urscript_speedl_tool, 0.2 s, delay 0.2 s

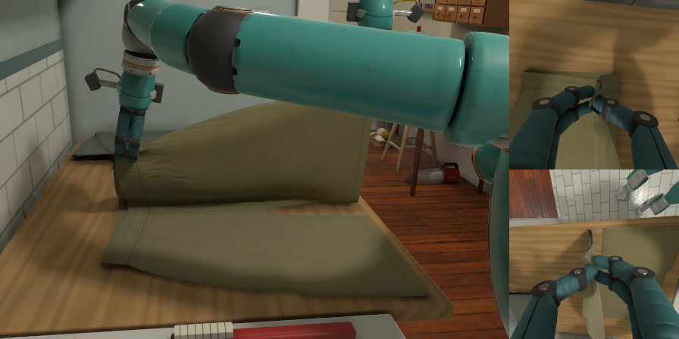R 200 145 909, -1 99 13, 11 13 -98, 0, tips 0 -4 141, 12 6 144, -12 7 145. L -217 272 853, -21 97 7, -11 -10 99, 0, tips 0 5 141, 12 -7 144, -12 -8 144. Base. Camera 412, 1 33 94, 100 -2 0

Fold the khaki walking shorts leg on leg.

speedl(in_tool([0.000, 0.000, 0.000, 0.00, 0.00, 0.00]), a=5) # right
rq_move(255) # right
set_thumb([0.000, 0.000, 0.000]) # right
set_index([0.000, 0.000, 0.000]) # right
set_middle([0.000, 0.000, 0.000]) # right
speedl(in_tool([0.000, 0.000, 0.000, 0.00, 0.00, 0.00]), a=5) # left
rq_move(255) # left
set_thumb([0.000, 0.000, 0.000]) # left
set_index([0.000, 0.000, 0.000]) # left
set_middle([0.000, 0.000, 0.000]) # left
set_base([-0.080, 0.064, -0.02])
